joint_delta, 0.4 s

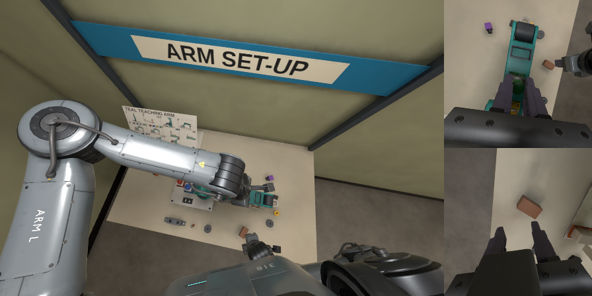R joints -15 34 -89 120 75 -76 -76, 31 -110 874, 0 0 -100, 100 0 0, 45. L joints 97 1 -107 120 -54 -5 -84, 237 -110 1110, -11 -29 -95, -93 37 0, 21. Torso joints 597. Base. Camera 215 -11 1704, 36 -7 -93, -19 -98 0

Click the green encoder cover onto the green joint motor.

L488498487492507488488489 B500500500
